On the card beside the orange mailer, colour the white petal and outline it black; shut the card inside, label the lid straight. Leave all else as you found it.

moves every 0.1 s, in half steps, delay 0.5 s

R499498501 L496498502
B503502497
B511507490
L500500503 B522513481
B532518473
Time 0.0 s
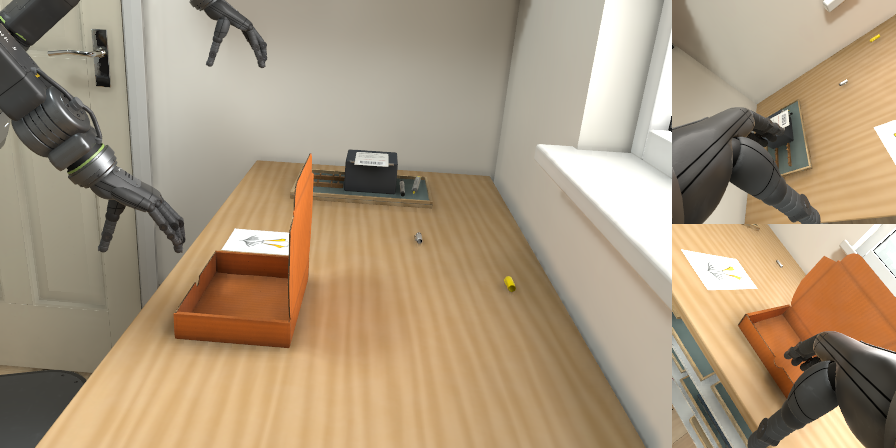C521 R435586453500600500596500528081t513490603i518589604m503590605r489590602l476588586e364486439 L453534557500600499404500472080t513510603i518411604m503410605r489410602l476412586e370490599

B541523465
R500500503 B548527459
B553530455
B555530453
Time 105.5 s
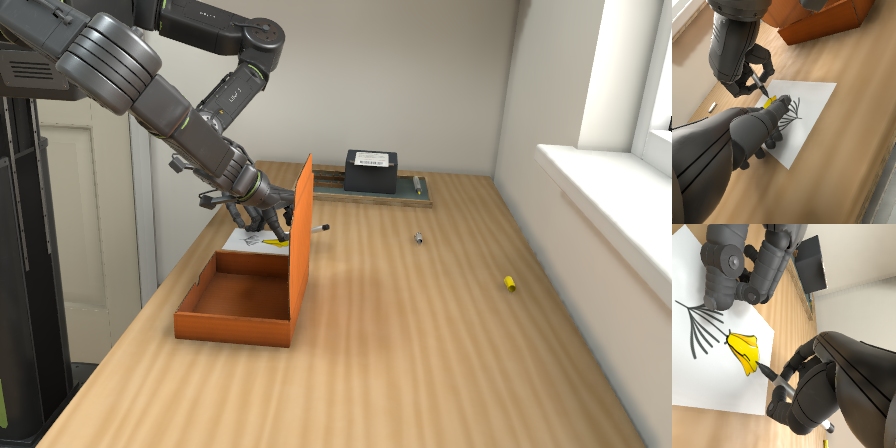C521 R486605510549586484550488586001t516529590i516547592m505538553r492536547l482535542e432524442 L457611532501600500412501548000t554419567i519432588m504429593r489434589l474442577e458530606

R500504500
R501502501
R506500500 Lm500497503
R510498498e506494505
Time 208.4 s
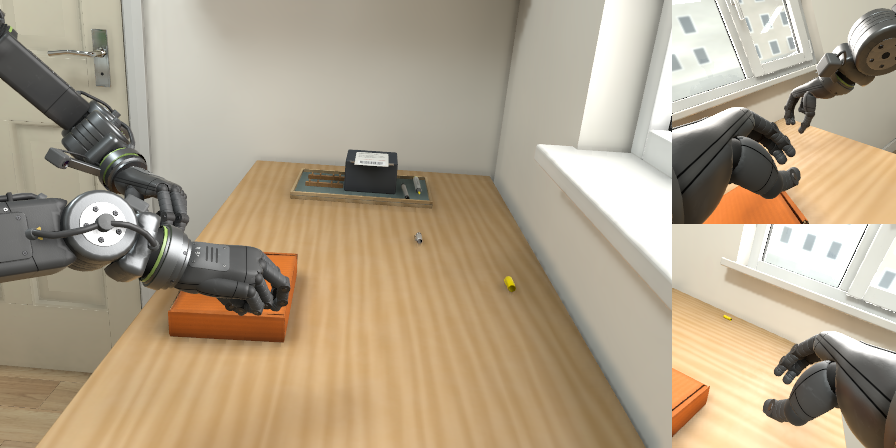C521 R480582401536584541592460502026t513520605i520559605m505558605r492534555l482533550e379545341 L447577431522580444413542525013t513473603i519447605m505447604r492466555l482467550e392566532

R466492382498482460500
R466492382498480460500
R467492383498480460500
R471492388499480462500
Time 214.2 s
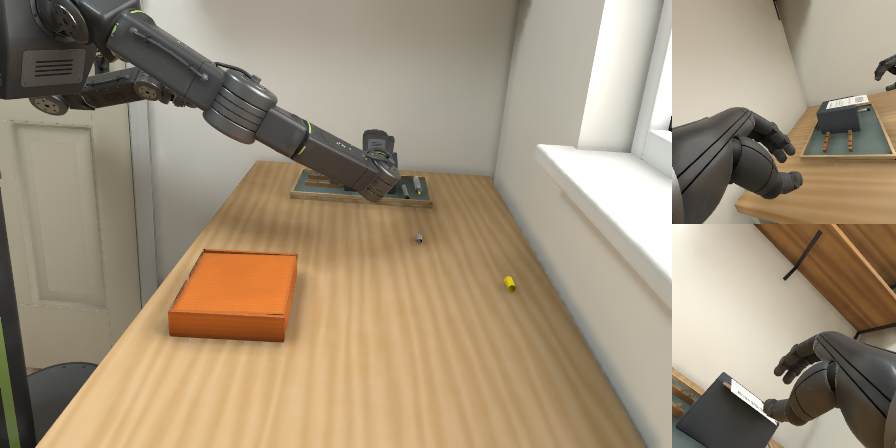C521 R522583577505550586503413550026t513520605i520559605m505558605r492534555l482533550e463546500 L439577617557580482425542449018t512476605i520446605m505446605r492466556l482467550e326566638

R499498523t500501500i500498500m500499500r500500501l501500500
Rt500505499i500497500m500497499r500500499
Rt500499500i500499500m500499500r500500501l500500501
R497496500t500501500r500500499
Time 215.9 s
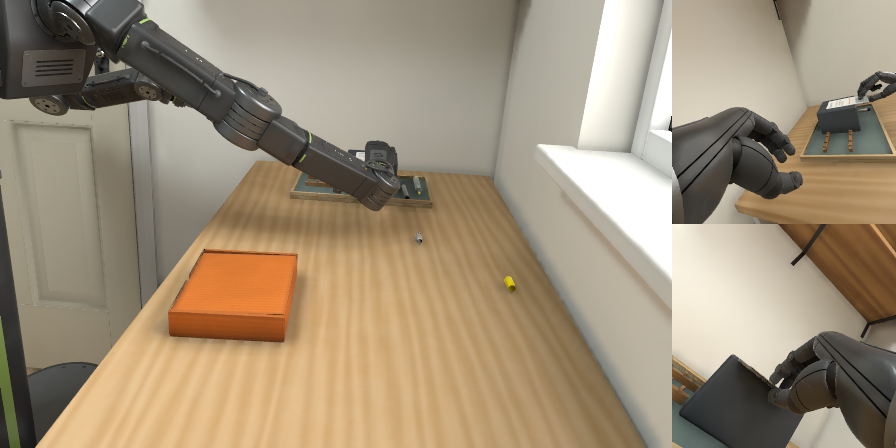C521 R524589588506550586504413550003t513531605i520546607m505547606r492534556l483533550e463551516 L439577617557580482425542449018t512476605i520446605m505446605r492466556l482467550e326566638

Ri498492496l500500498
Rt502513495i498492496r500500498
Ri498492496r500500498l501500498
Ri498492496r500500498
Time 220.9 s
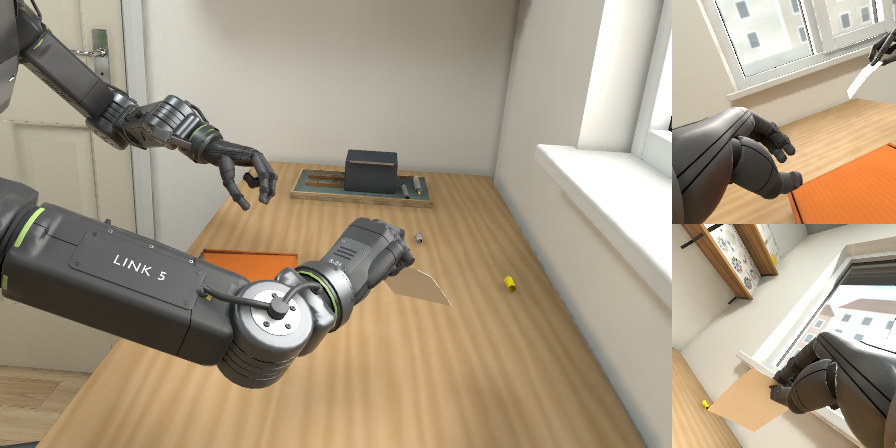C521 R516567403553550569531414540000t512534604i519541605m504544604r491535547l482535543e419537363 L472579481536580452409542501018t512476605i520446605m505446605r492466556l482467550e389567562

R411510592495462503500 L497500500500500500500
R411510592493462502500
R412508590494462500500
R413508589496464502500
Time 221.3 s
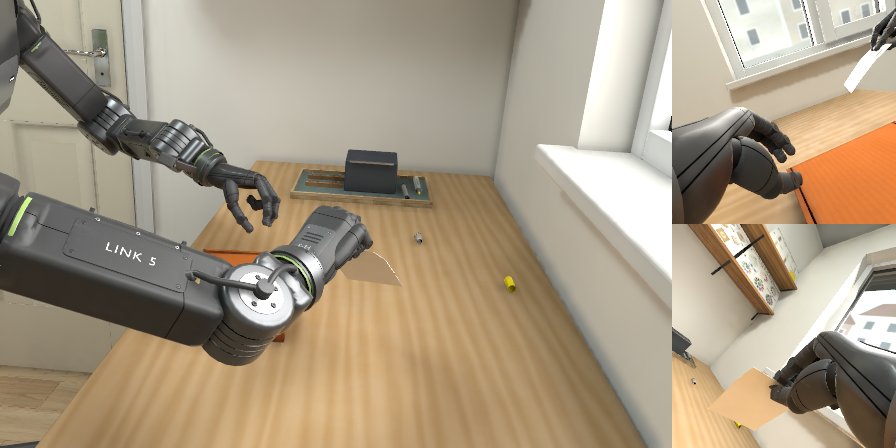C521 R502568417539553575524415547000t512534604i519542605m504544604r491535547l482535543e416534360 L472589483537580453409542501018t512476605i520446605m505446605r492466556l482467550e386570562

R417508587496466502500
R428508575496470502500
R443506559496476502500
R463502536
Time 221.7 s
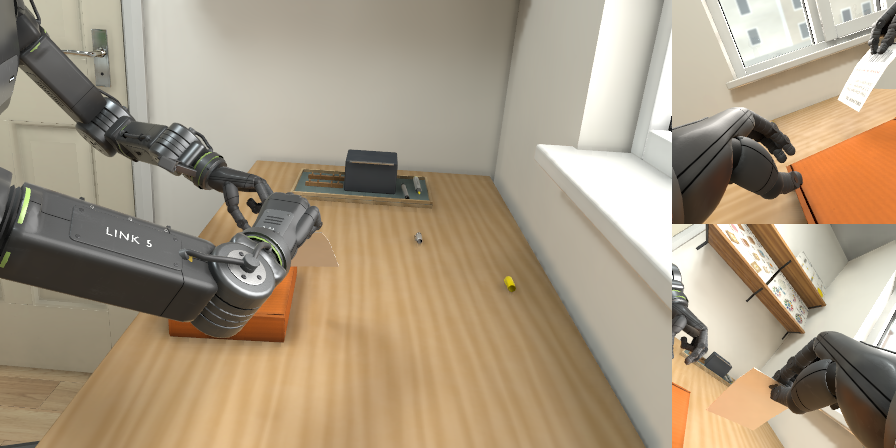C521 R486571433521556580513417554000t512534604i520541605m504544605r491536547l482535543e416533360 L472589483537580453409542501018t512476605i520446605m505446605r492466556l482467550e386570562

R483500517500492500500
hold
hold
hold
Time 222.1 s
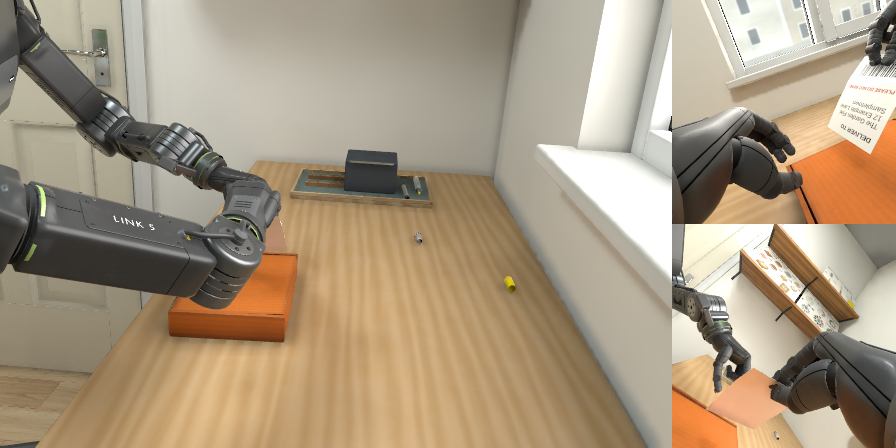C521 R472573448505558581503419558000t512534604i520541605m504544605r491536547l482535543e417536361 L472589483537580453409542501018t512476605i520446605m505446605r492466556l482467550e386570562

R496506504499508507500
R495514509499516513500
R496518510500520516500
R496518510501520514500
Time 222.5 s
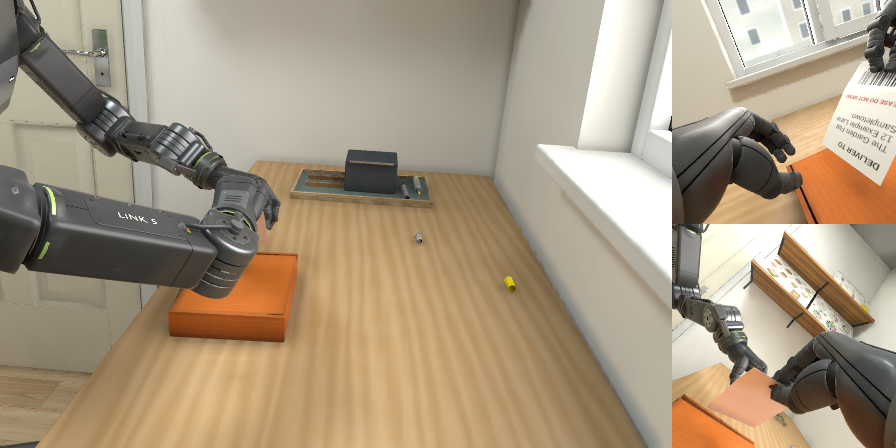C521 R469573451501558581500419558000t512534604i520541605m504544605r491536547l482535543e418536362 L472589483537580453409542501018t512476605i520446605m505446605r492466556l482467550e386570561

R496512507501514508500
hold
hold
R497498500
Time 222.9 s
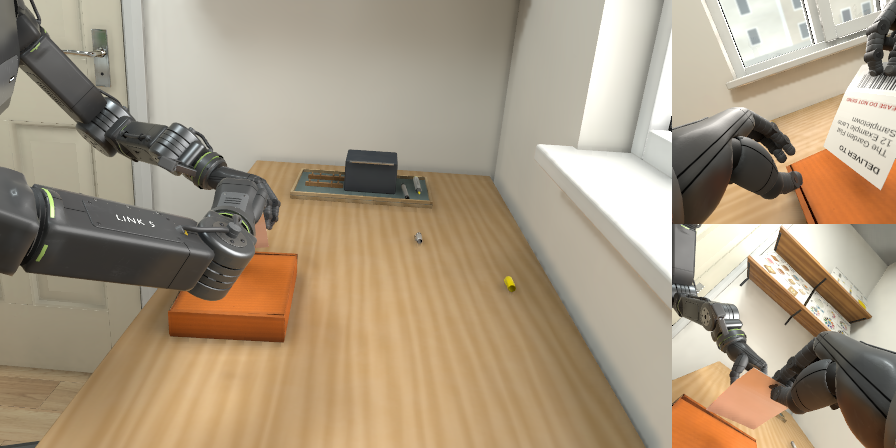C521 R469575452503559581508419558000t512534604i520541605m504544605r491536547l482535543e416537361 L472589483537580453409542501018t512476605i520446605m505446605r492466556l482467550e386570562

hold
R497500500
R497510503
R498522506500500503500
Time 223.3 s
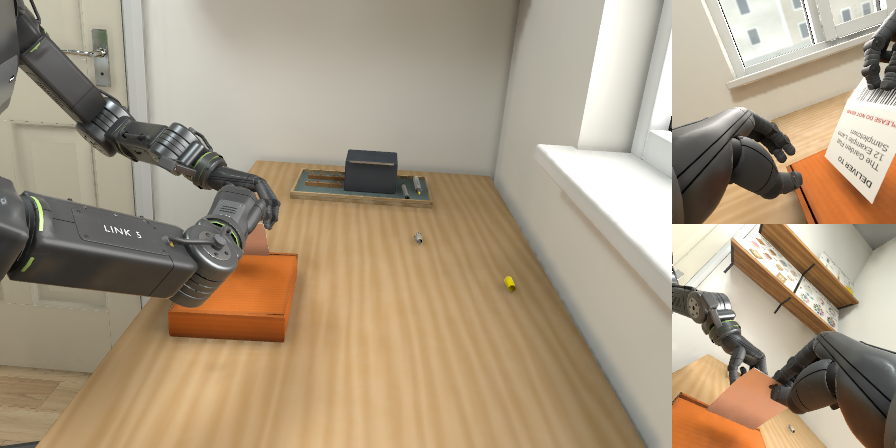C521 R469577453506559581516420557000t512534604i520541605m504544605r491536547l482535543e415538361 L472589483537580453409542501018t512476605i520446605m505446605r492466556l482467550e386570562

R499528501t503514495i499497498m500495498
R498528496
R496526489
R498526485 L499498499
R497526482 L499502483
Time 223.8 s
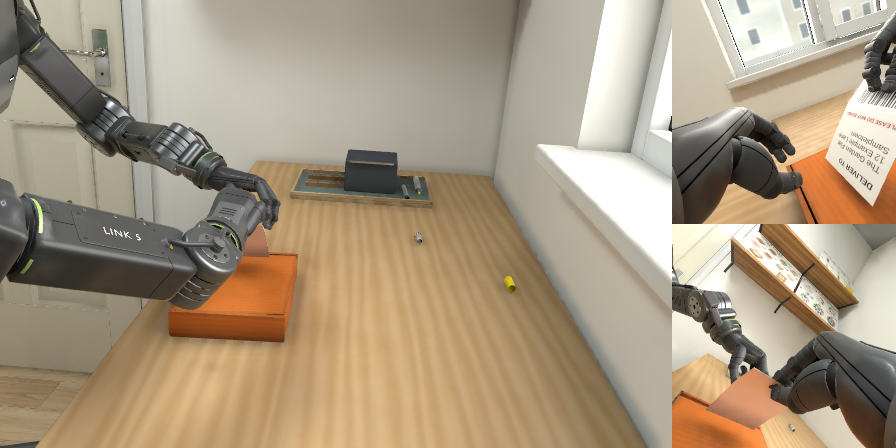C521 R469579453505559581517420557000t512534604i520541605m504544605r491536547l482535543e415539362 L472589483537580453409542501018t512476605i520446605m505446605r492466556l482467550e386570562

R498526485 L498508463
R498526485 L498512448e514514457
R498526487 L498514442
R498528487 L498516451
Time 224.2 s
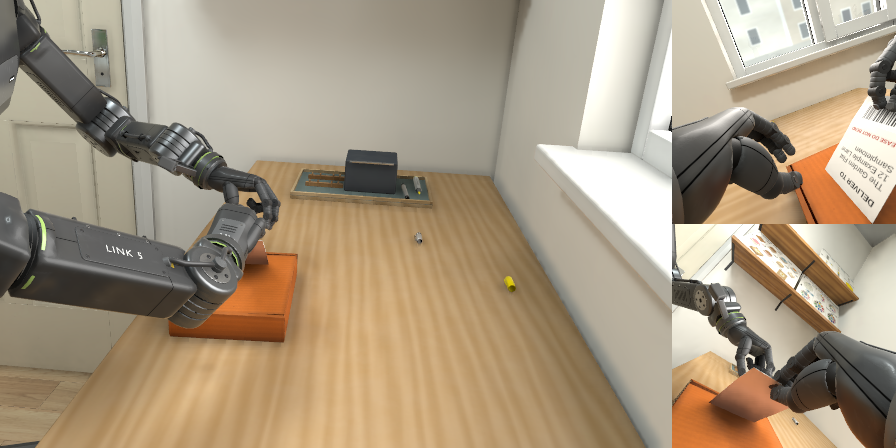C521 R469584451505558581517420557000t512534604i520541605m505544605r491536547l482535543e415541363 L472589483537580453409542501018t512476605i520446605m505446605r492466556l482467550e386570561

R498528487 L498520463
R496528489 L497522479
R498528490 L496522489
R497518495 L497520495
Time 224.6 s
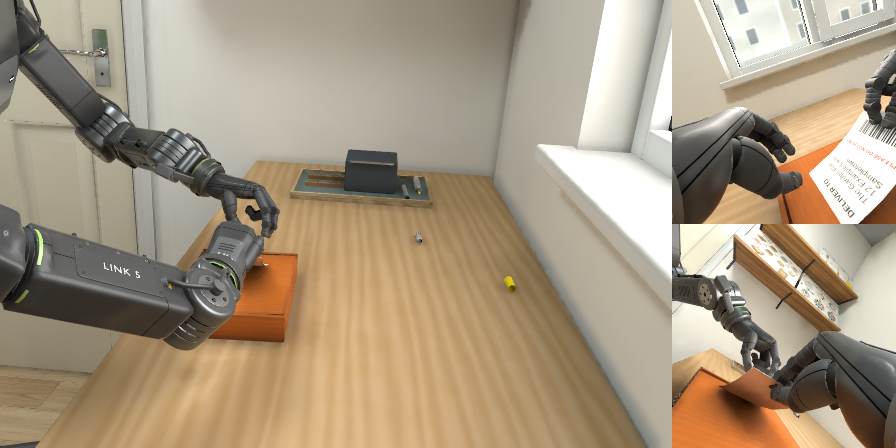C521 R469589448505558581517420557000t512534604i520541605m505544605r491536547l482535543e415543363 L473591475537580453409542501018t512476605i520446605m505446605r492466556l482467550e388572555

L498518496
R497500500 L499512499
hold
hold
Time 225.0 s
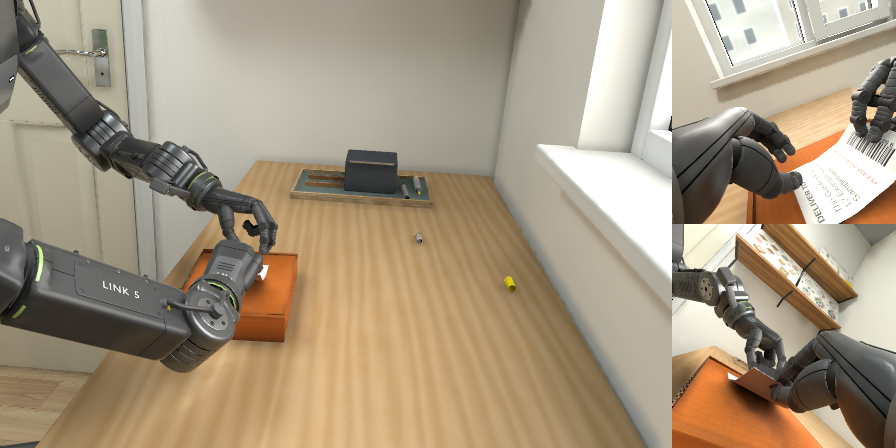C521 R469595446505558581518420557000t512534604i520542605m505544605r491536547l482535543e414546365 L473595470537580453409542501018t512476605i520446605m505446605r492466556l482467550e388574549

Lt498505501
hold
Lt497506501
Lt497507502
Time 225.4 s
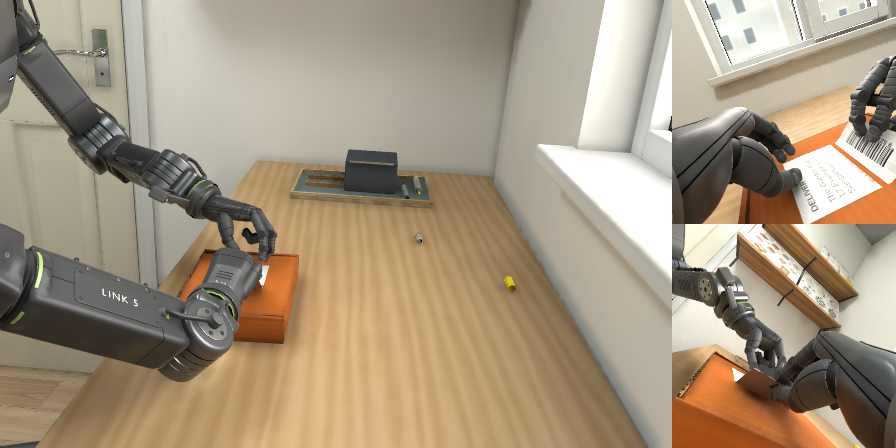C521 R469596446505559581517420557000t512534604i520541605m505544605r491536547l482535543e414546365 L472597469537580453409542501014t514473604i520446605m505446605r492466556l482467550e387575548

R500498500
Lt497508502
Lt496509501
hold
Lt496510501
hold
L499506501t496511502
Rt502507498i500499500m500497499 Lt495511502
R500494503t501500500i500501500m500499500 Lt495512502
R502492504t500499500m500501500
R500492506t500498500i500502501m500502500 Lt495513502
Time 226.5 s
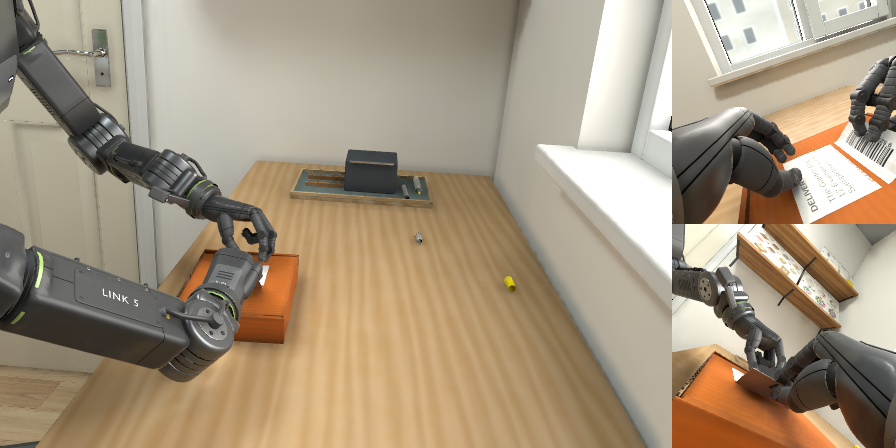C521 R469596446505559581517420557000t512534604i520541605m505544605r491536547l482535543e414547365 L472597469537580453409542501015t514473604i520446605m505446605r492466556l482467550e387575548

R500492506t500499500i500503501m500503500
R500492506t500498499i500505501m500504500 Lt494514501
Rt500492499i500514501m500508500r500499503l500500501
R500496503t499490499i500510500l500498504 Lt494515501
Rt499491499i501510499r500499506
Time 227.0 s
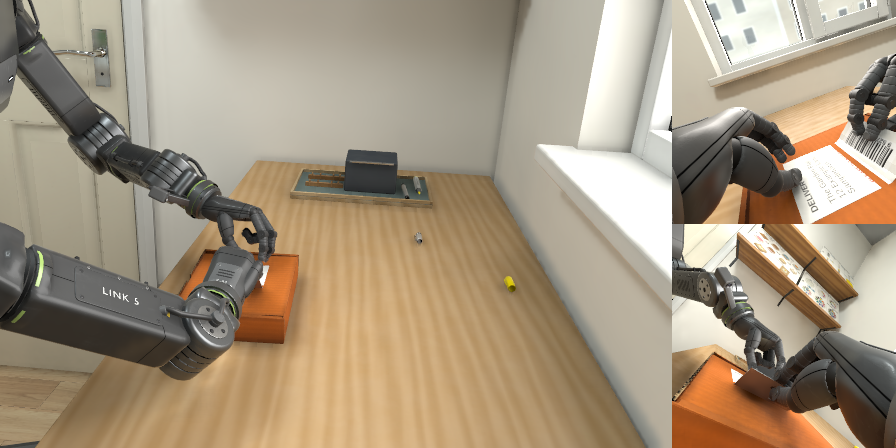C521 R469595446505559581517420557000t513532605i519541605m505545605r491536547l482535543e415546365 L472597469537580453409542501015t513473604i520446605m505446605r492466556l482467550e387575548

Rt500494500i501504499l500499502 Lt494515502
Rm501501500l501500501 Lt494516502
Rr500500502l501500501 Lt494516501
R499498499t501500500 Lt494517501
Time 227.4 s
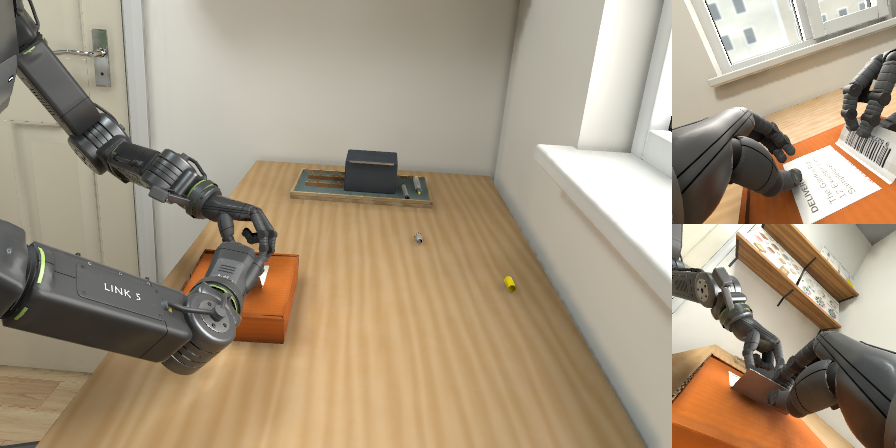C521 R469594447505559581517420557011t513526604i519549607m505551605r491535548l482535544e415546365 L472597469537580453409542501015t513474604i520446605m505446605r492466556l482467550e387575548

R497498495t501501500l500500501
R497498492t501502501r500500501l500500501 Lt493517501
R498498487t501503501l500500501
R498498485t501503500l500500501 Lt493518501
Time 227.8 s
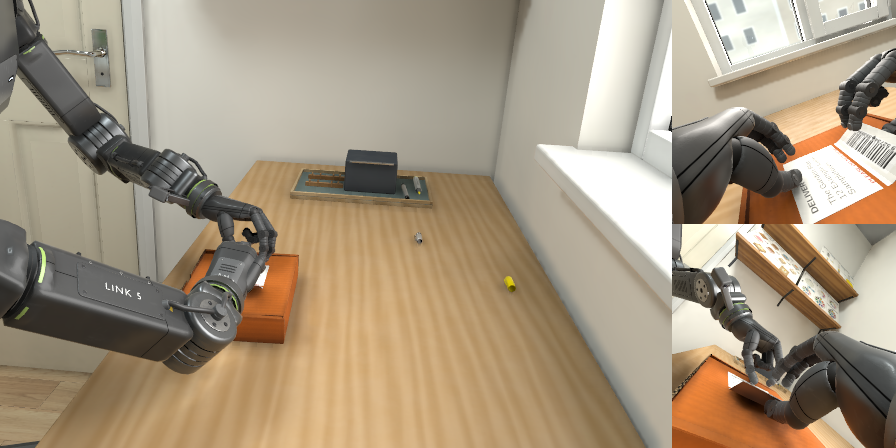C521 R469594447505559581517420557024t512519604i520555606m505554605r491535553l482533547e415546365 L473597469537580453409542501016t513474604i520446605m505446605r492466556l482467550e387575548

R499498480t501503500r500499501l500500502
R499498477t500503499 Lt492517501
R500498476t499503499 Lt490516501
R499498480 Lt489515501
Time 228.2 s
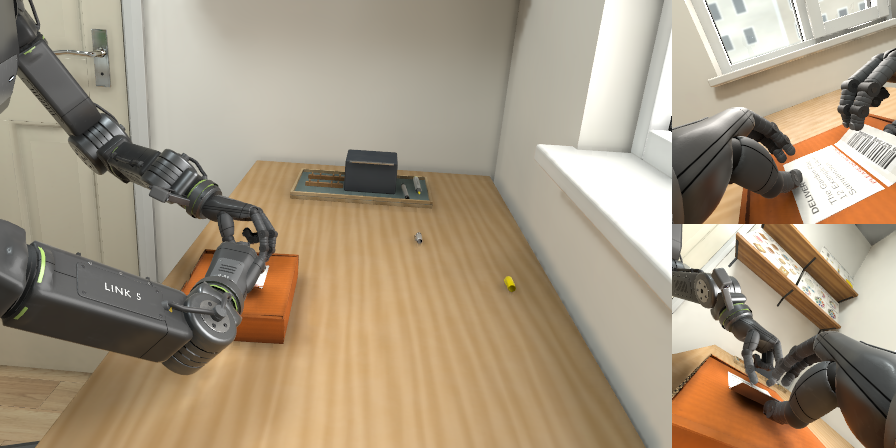C521 R469594446505558581517420557023t512519605i520555606m506555605r492534555l482533548e415546365 L473597469537580453409542501016t514475604i520446605m505446605r492466556l482467550e387575548

Rt499502500 Lt488515500
Rt500501500 Lt488515500
Lt487515500
Lt487514500
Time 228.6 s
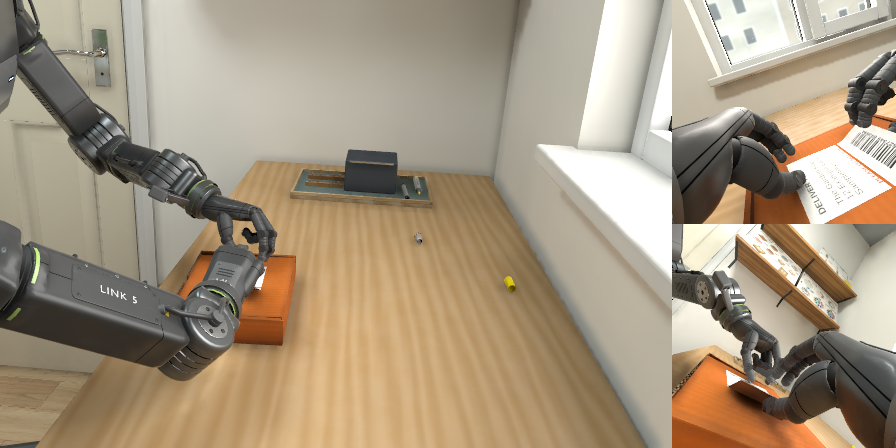C521 R469594443505558581518420557020t513522605i520555606m506555605r492534556l482533550e414544364 L472597469537580452409542501019t516477604i520446605m505446605r492466556l482467550e387575548

Lt486514500
hold
Lt486513500
R499500504 Lt485513499
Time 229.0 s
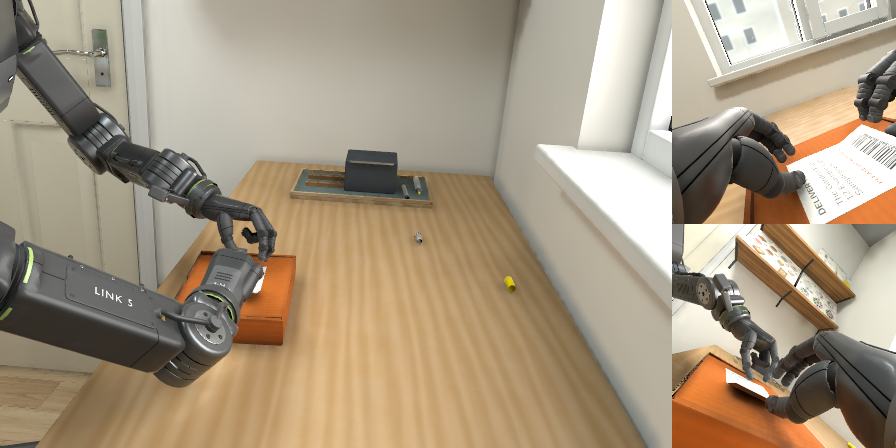C521 R469594441505559581517420557018t513524604i520555606m506555605r492534556l482533550e414544363 L472597469537580452409542501019t515477605i520446605m505446605r492466556l482467550e387575548

hold
Lt485512499
Lt485512499
hold
Lt485511500
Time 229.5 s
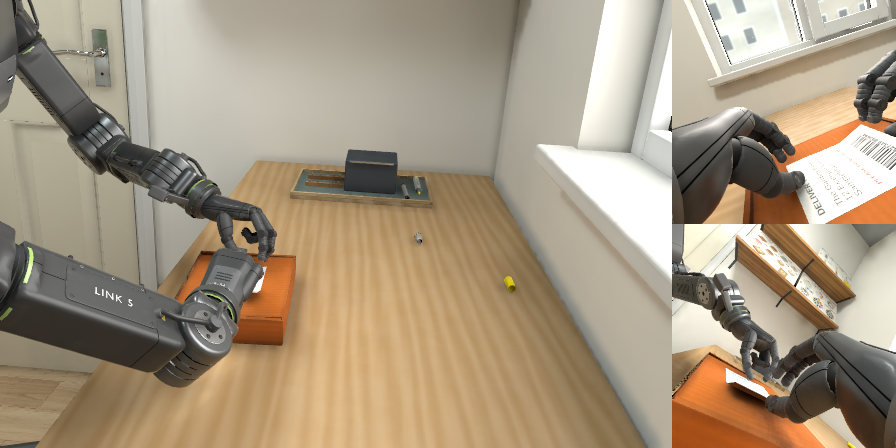C521 R469594441505559581517420557018t513524604i520555606m506555605r492534556l482533550e414544364 L472597468537580452409542501018t515477605i520446605m505446605r492466556l482467550e387575548

R499498499 Lt485511500
R499498489499500499500
R499494477497498497500 Lt485510499
R499484480494490492500
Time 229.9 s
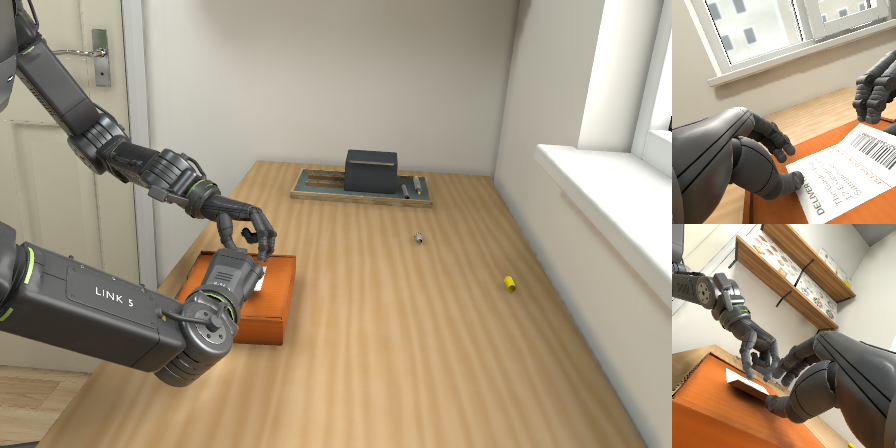C521 R469594441505559581517420557018t513524604i520555606m506555605r492534556l482533550e414544364 L472597468537580452409542501018t513477604i520446605m505446605r492466556l482467550e387575548

R499474489489484488500
R501468499486480485500
R500470503488482487500
R500480503492488491500 Lt486510500
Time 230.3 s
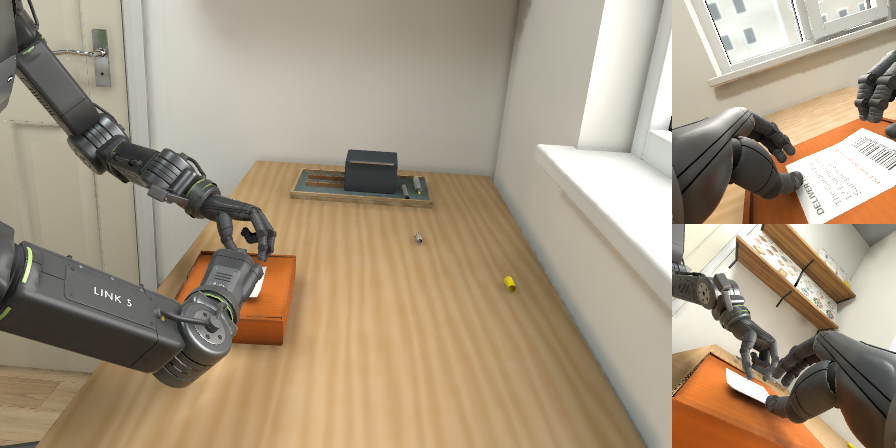C521 R469594439505559581517420558018t513524604i520555606m506555605r492534556l482533550e414543363 L472597468537580452409542501018t513476604i520446605m505446605r492466556l482467550e387575548

hold
hold
hold
R487502526494500500500 Lt487510499
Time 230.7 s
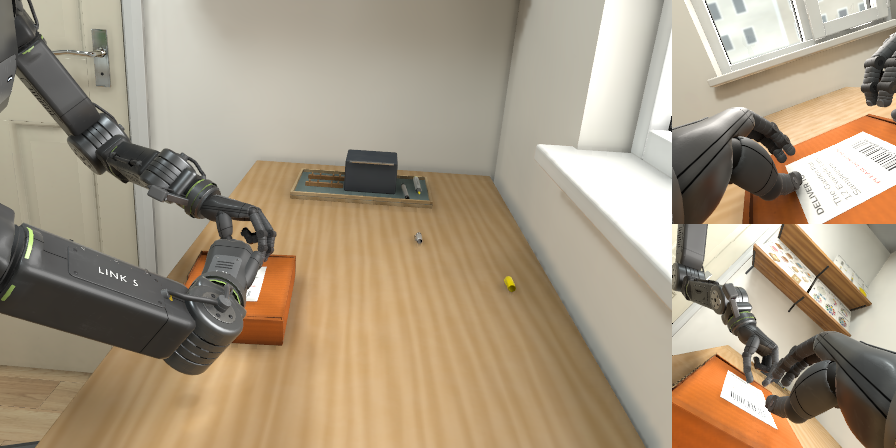C521 R469589437502564576504423564018t513524604i520555606m506555605r492534556l482533550e415539362 L472597468537580452409542501018t512476604i520446605m505446605r492466556l482467550e387575548

R476508554489500501500
R465514579483500501500
R464520586482500500500
R473528570484500500500
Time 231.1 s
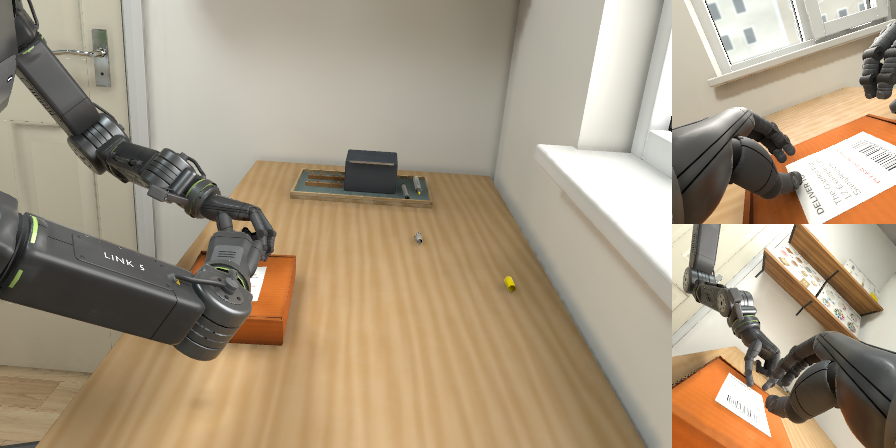C521 R469588437501565576501424565018t513524604i520555606m506555605r492534556l482533550e416538362 L472597468537580452409542501017t512476604i520446605m505446605r492466556l482467550e387575548

R486536543 Lt488509500
R495530509
R496520483
R498510466
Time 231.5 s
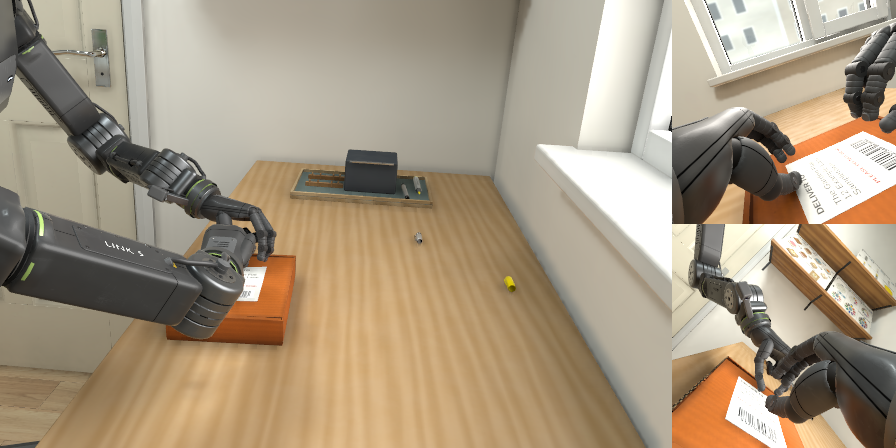C521 R464591449501572570501430572018t513524604i520555606m506555605r492534556l482533550e417539362 L472597468537580452409542501017t512476604i520446605m505446605r492466556l482467550e387575548

R499504459 Lt489509501
R509502465t499497501
R524502476
R538500488t499494502 Lt490510500
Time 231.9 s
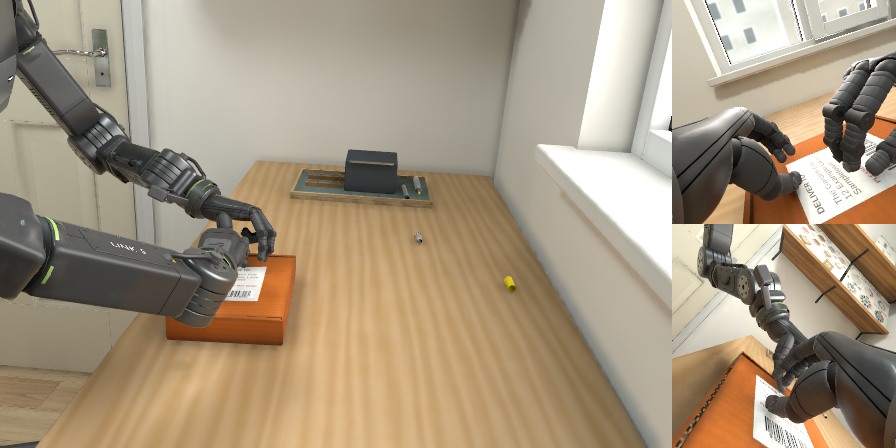C521 R462596452501574567501433574017t513525604i520555606m506555605r492534556l482533550e417542364 L472597469537580452409542501017t512476604i520446605m505446605r492466556l482467550e387575548

R545502494
R547502501t498493502
R544502507t497492501 Lt491511500
R531502522t496490501
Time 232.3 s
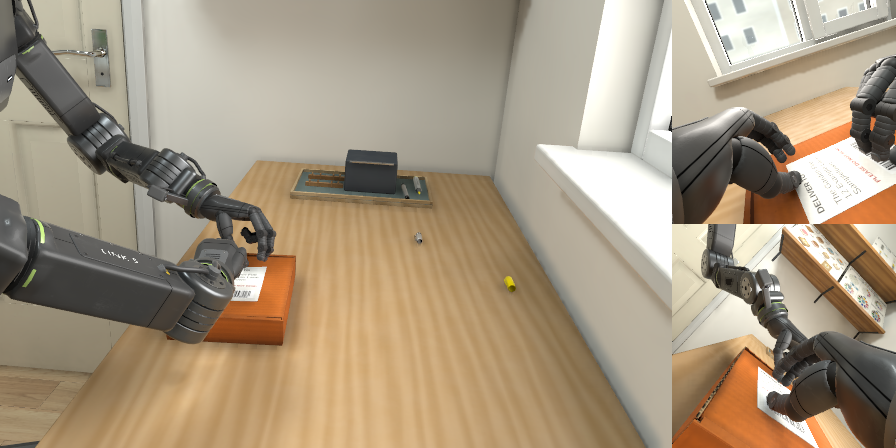C521 R464596446501574567501433574014t514528604i520555606m506555605r492534556l482533550e416540363 L472597469537580452409542501016t512475604i520446605m505446605r492466556l482467550e387575548

R513502533t496489501
R494504524 Lt492511501
R479506506t496489502 L497508503
R469508486 L487506497
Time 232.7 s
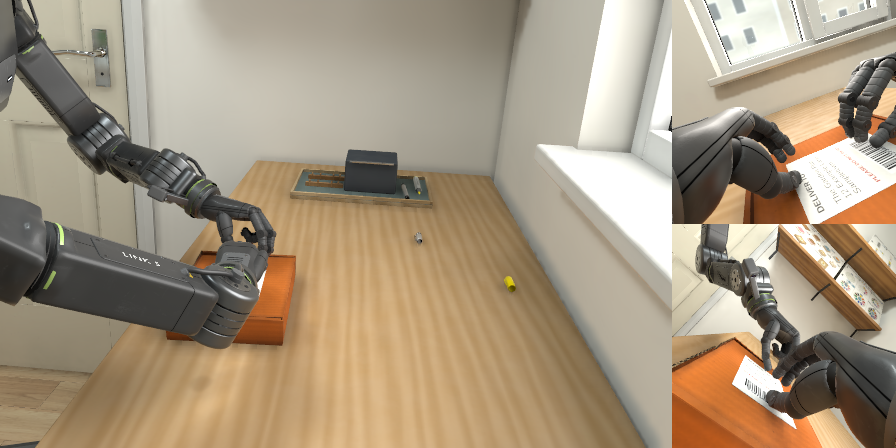C521 R472596445501574567501433574014t515528604i520555606m506555605r492534556l482533550e420543366 L472597469537580453409542501016t512475604i520446605m505446605r492466556l482467550e387575548

R468508479t501488502 L473504492
R475506483t502486503 L462502488
Rt503485503 L459504485t496513502e480510498
Rt504483503 L472504475t498513502
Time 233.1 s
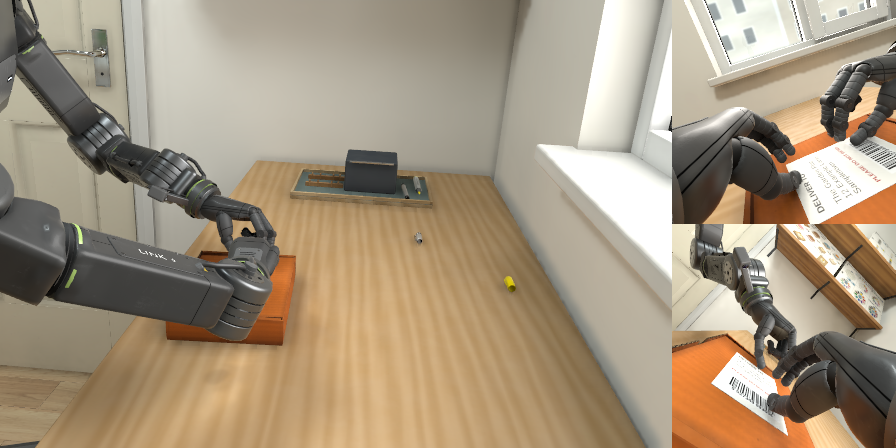C521 R472596449501574567501433574015t510527603i520555606m506555605r492534556l482533550e421544367 L472597469537580453409542501017t512475604i520446605m505446605r492466556l482467550e387575548

Rt505483503 L486506461t500513502
Rt506482503 L502506456t502513502
Rt506481503 L516506458t504513502
Rt507481502 L532506473t505513502
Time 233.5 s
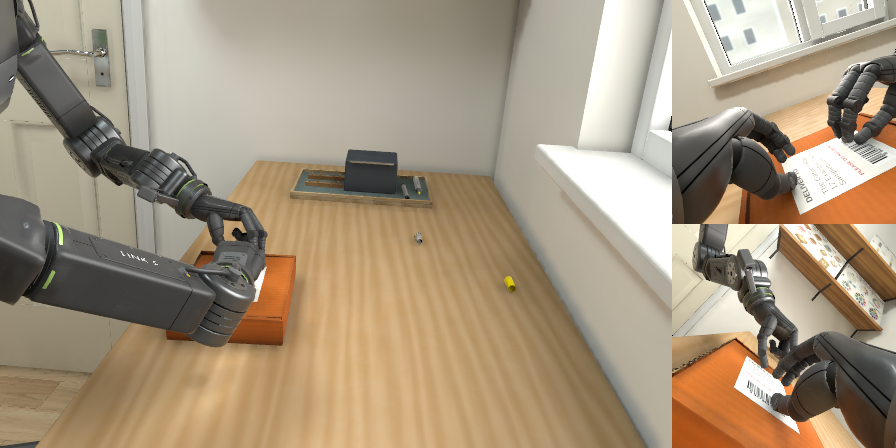C521 R469597446502574567501433574014t509529603i520555606m506555605r492534556l482533550e418542365 L467596467537580453410543501016t507474604i520446605m505446605r492466556l482467550e384577548

R497506500t507480502 L543508487t505512502
Rt507479502 L551508497t503509501
Rt506480502 L554514502t503503501
L545516516t500497500
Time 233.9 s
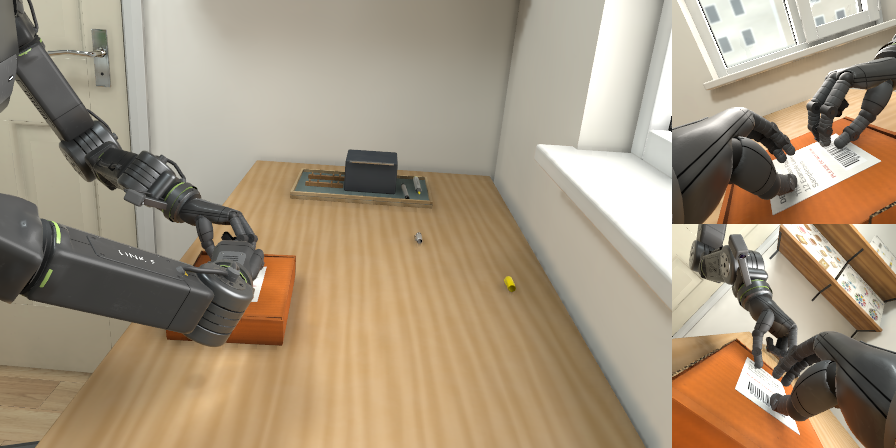C521 R468596446502574567501433574014t510528604i520555606m506555605r492534556l482533550e418542365 L466596460537580453409542501018t508476604i520446605m505446605r492466556l482467550e385578542

L525510538t495497500e506492527
Rt504479502 L512508550t491496500e498492538
L505506552t490497499
Rt503478502 L502504537t491499499
